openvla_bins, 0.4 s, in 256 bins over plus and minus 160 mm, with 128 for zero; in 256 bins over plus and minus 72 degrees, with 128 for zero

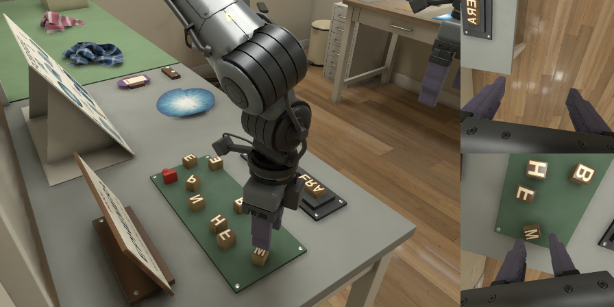R 59 125 574, 1 81 59, 45 -53 72, 37. L 381 -112 631, 1 81 58, 84 -32 44, 94. Camera 1305, 0 -81 -58

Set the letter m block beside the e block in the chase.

125 137 129 128 126 127 100 128 128 128 128 128 128 255
